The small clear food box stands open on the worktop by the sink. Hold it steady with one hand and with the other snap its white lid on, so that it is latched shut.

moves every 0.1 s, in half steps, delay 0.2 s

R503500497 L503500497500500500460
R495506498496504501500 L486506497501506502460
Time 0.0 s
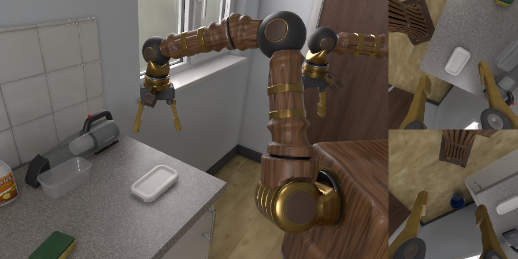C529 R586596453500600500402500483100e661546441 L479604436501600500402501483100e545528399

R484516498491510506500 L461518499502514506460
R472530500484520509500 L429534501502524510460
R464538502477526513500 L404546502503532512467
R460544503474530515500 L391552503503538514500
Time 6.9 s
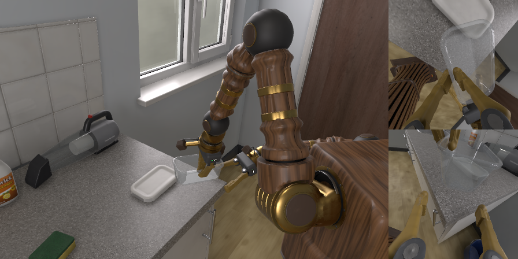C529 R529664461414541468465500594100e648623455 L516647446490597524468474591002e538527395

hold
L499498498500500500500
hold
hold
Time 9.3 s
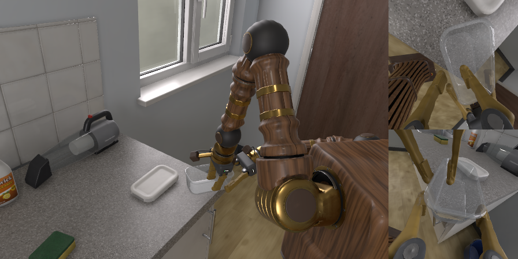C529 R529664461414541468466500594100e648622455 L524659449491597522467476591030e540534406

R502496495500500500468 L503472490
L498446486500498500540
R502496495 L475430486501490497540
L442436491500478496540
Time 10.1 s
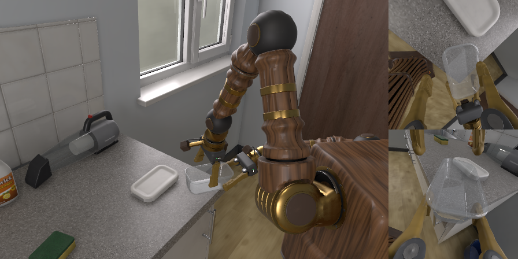C529 R529664461414541468465500594080e648623455 L514647448491597521454477586098e540528396

L376502513499456492500e447554560
L378504513499456492500e447560562
L384518512499460492500
L397532511500464494500
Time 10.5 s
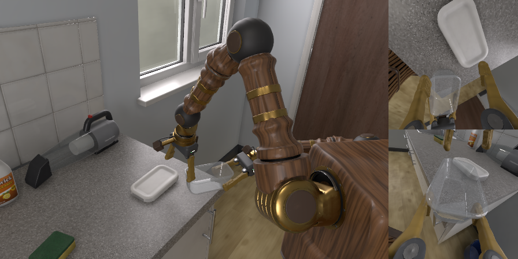C529 R529664461414541468466501594080e648623455 L493647451492598518432482571100e530532400

L428548508499474496500
L460554503
L486540497500494500500
L497520497
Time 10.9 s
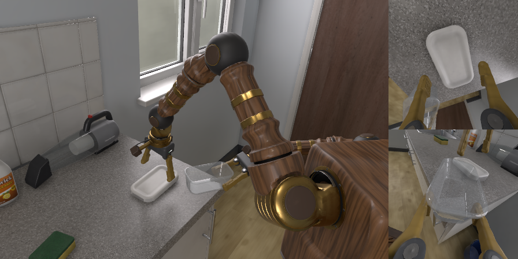C529 R529664461414541468465501594080e648623455 L476655454494599515419486556100e519543408

hold
hold
hold
hold
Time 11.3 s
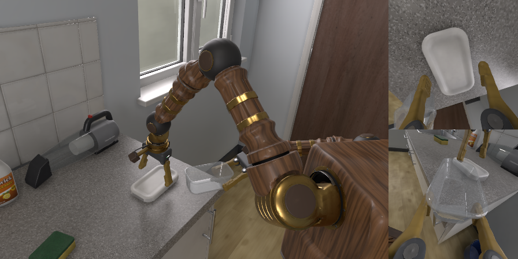C529 R529664461414541468466501594080e648623455 L476658454493599515418486556100e517545408

hold
L502498495
hold
hold
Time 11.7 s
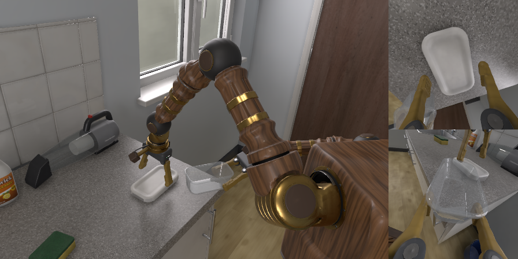C529 R529664461414541468465501594080e648623455 L476658454493599515418486556100e517545408

hold
L501510497499500503500
L502522499
L502532499
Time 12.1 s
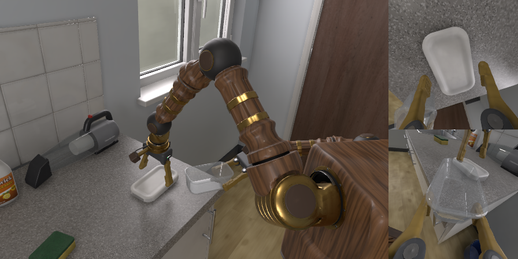C529 R529664461414541468465501594080e648623455 L476658454493599515418486556100e517545409

L498532501
L496524500497500499500
L493514503497500497500
L494508502493500492500
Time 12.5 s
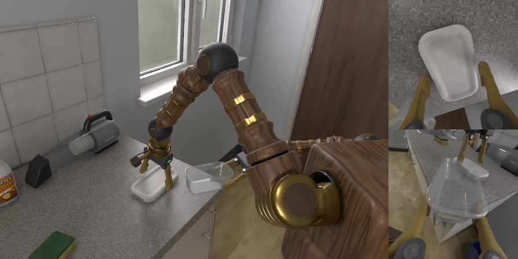C529 R529664461414541468465501594080e648623455 L476663454492599514418485556100e516547411

L496506500490500487500
L497506497490500485500
L499506496490502485500
L499504496494502490500
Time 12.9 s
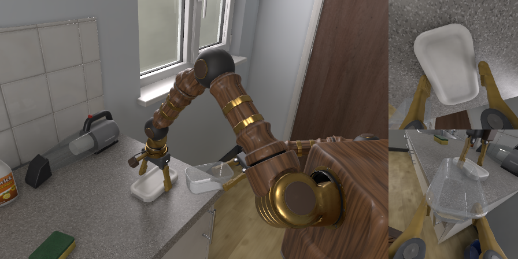C529 R529664461414541468465501594080e648623455 L475665455499600509418494557100e514552414

hold
L500498496499500498500
hold
hold
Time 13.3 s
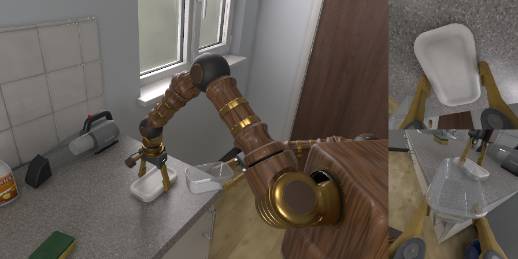C529 R529664461414541468465501594080e648623455 L475666455504600506418500557100e513554414

L500498496500500500486
hold
hold
hold
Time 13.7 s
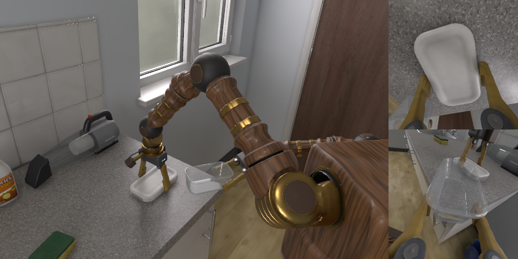C529 R529664461414541468465501594080e648623455 L475666455504600506418500557098e513554414

hold
hold
L500468496
L501436497e526492511
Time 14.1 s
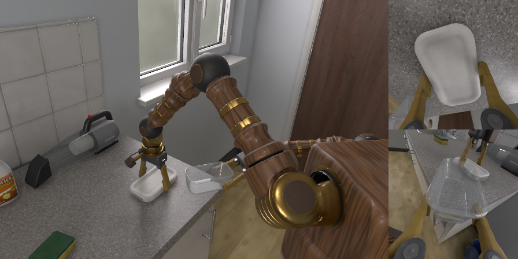C529 R529664461414541468465501594080e648623455 L475666455504600506418500557097e513554414

L506398498500502500500e540472503
L518384497498506501500
L549406498496518501500
L582444499492532501500
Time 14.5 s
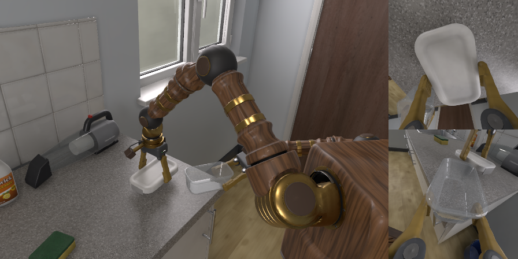C529 R529664461414541468465501594080e648623455 L476652455504600506419500558097e518546411

L606476500490540502500
L615492501488544503500
L617496500488546503500e573506535
L617498500490546502500e573508535
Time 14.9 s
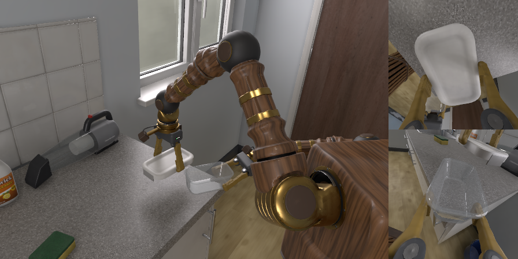C529 R529664461414541468465501594080e648623455 L489645456503600501430501572097e527540409

L616498503489546500500
L611500503489542500500
L597510504492532501500
L576520506496522500500
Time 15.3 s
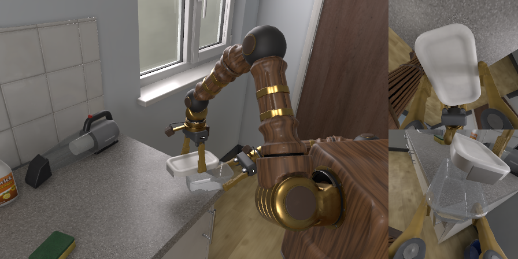C529 R529664461414541468465501594080e648622455 L511645457500600493455507589097e543537411

L547518505
hold
hold
hold
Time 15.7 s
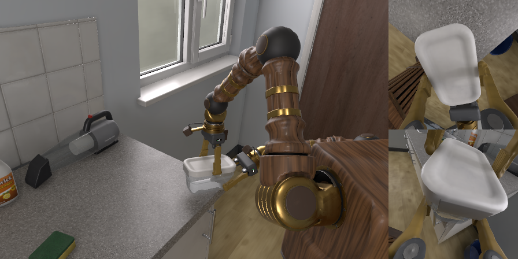C529 R529664461414541468465501594080e648622455 L521648458499600491464509593097e549538413

L500498496
hold
L499502496
L499510498
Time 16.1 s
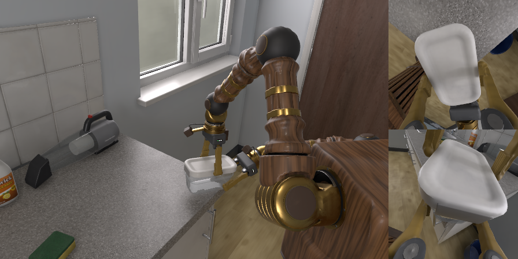C529 R529664461414541468465501594080e648622455 L521648458500600491464509593097e548538413

L499518498
L499520498
L498516494
L496508484
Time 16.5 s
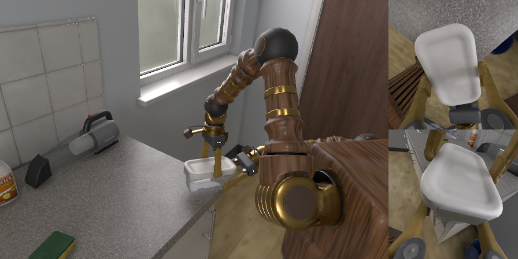C529 R529664461414541468465501594080e648622455 L521651458500600490464509593097e548539414

L495504483503500501500
L497504486506500500500
L498506490511502500500
L499508492513502499500
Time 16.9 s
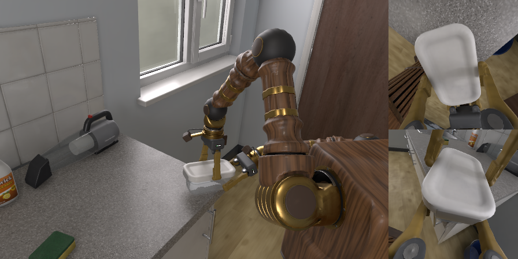C529 R529664460414541468465500594080e648622455 L520652457500600493463507593097e546539414

L500508494511502500500
L501512497508502499500
L502514499
L502514499
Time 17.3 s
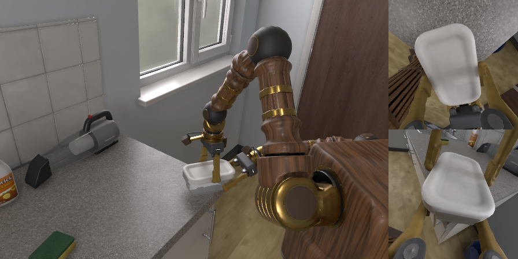C529 R529664460414541468465500594080e648622455 L520653457500600499463501593097e544537412

L502514499
hold
hold
hold
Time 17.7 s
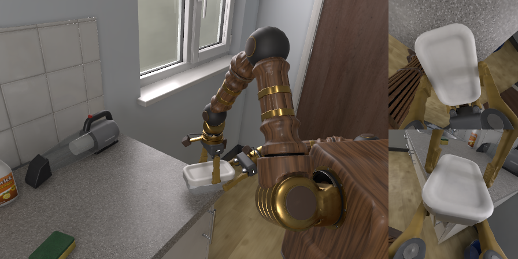C529 R529664460414541468465501594080e648623455 L521654457501600500464500593097e542538412

R502496499503500501520 L501508497
L502504495
L502500495
R506498498 L501496493e507520523
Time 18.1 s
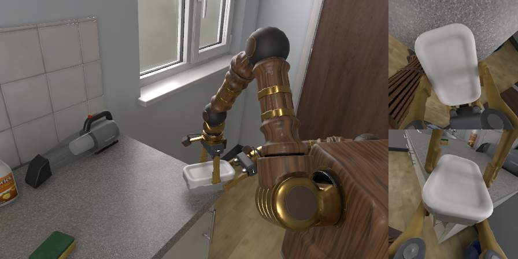C529 R529664461414541469466500594087e648623455 L521654457501600500464500593097e542538412

R527498504 L501484493
R555496514 L497470493
R581482524e560496515 L489446494500498500500
R592468530 L474434489500496500500
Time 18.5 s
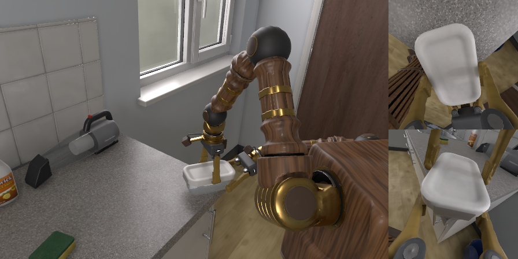C529 R532664462414541469466500594100e649623456 L521653456501600500464500593097e543537412

R583458525 L442438485500490500500
R566456519 L409456478500484500500
R538468508 L386476475500480500500
L375490473500478500500e430534524
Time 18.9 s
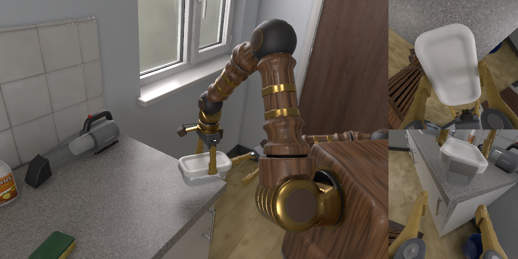C529 R548658467414540469466499594100e666618460 L512643455501600500460500592097e541533405

L372498472501478502500e430540528
L371498470501478502500e428546529
L372498472501478502500
L374498471501478502500
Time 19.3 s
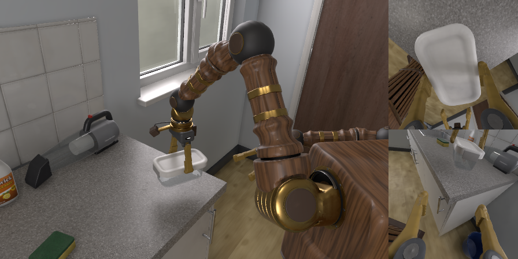C529 R549656468414540469466499594100e668617460 L491642451501600501448500586097e529535404

L374500471501478502500
L374498471499478503500
L374498471499476503500
L374498471501476502500
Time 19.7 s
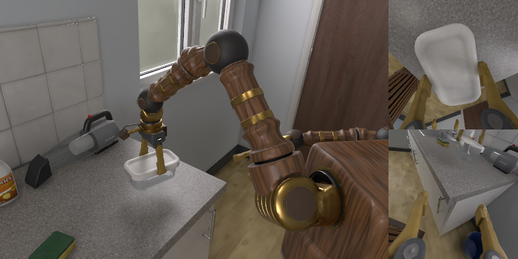C529 R549656468414540469466500594100e668617460 L471642447501600501439500579097e519539403

L374498471501478502500e425584524
L373498469501478502500
L376498470501478502500
L380502471501478502500
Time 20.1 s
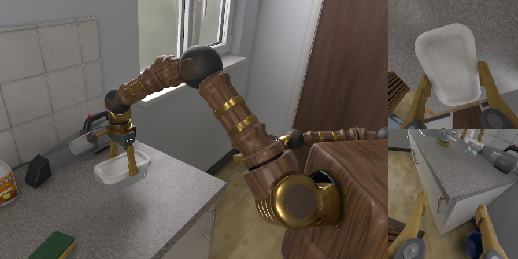C529 R549657468414541469466500594100e668617460 L449642443501600501428500570097e506547403

L391518471501480502500
L405536474501484502500
L435548479501490502500
L464550485
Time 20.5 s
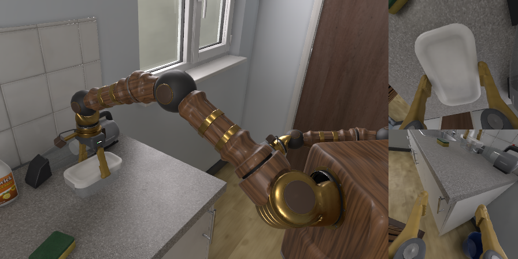C529 R549656468414541469466500594100e668617460 L428644439501600500420501560097e494561401

L485544489501498502500
R503498497 L497534493
L501520493
hold
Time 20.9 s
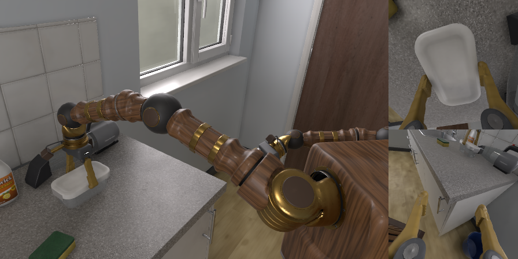C529 R549656468414541469466500594100e668617460 L421653437501600500418500558097e486575401

hold
hold
hold
L509498494500500500510
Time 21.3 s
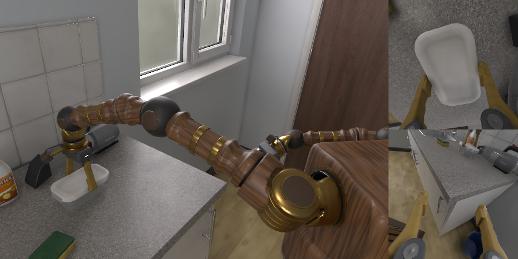C529 R550657468414540469465500594100e668617460 L420654437500600501418500557097e486577401

L509494494
L509482494
L508464493
L513440488
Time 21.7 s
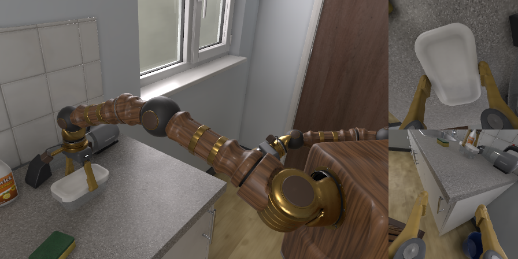C529 R549657468414540469465500594100e668617460 L420654437501600500418500557100e486577401

L521424483
L542416470
L559416459e548414502
L563426453
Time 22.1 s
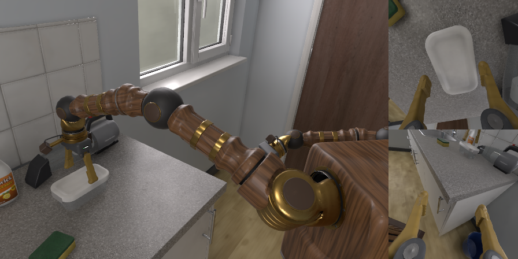C529 R549657468414540468465500594100e668617460 L423643436500600501418500557100e489567399

L556442458
L536464471
hold
hold
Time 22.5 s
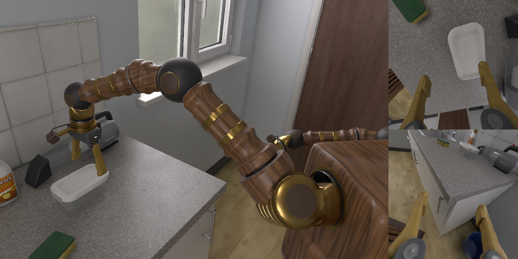C529 R550657468414540468465500594100e668617460 L431633430500600501418499557100e496553395

hold
hold
hold
hold
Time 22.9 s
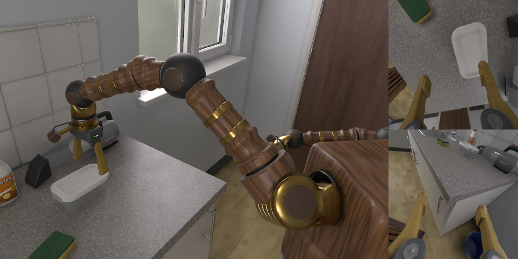C529 R549657468414540469465500594100e668617460 L432632429500600501418500557100e498550394

hold
hold
hold
hold
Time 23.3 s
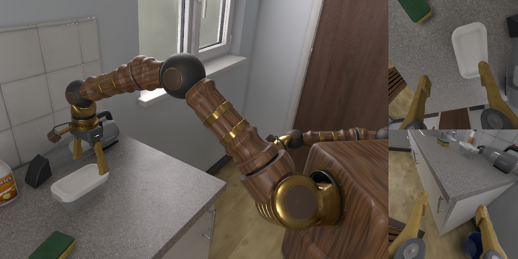C529 R549657468414540469465500594100e668617460 L432632429501600501418500557100e497550394

hold
hold
hold
hold
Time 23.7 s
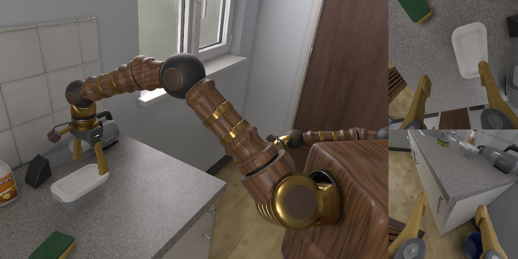C529 R549657468414540469465500594100e668617460 L432632429501600501418500557100e497550394

hold
L503498497
hold
hold
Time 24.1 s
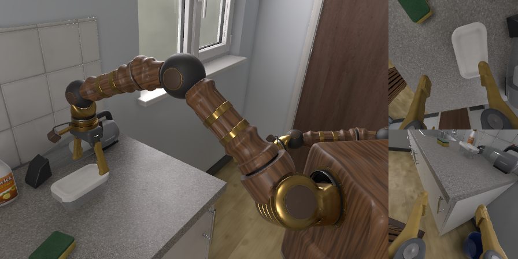C529 R549657468414540469465500594100e668617460 L432632429501600501418500557100e497550394

done
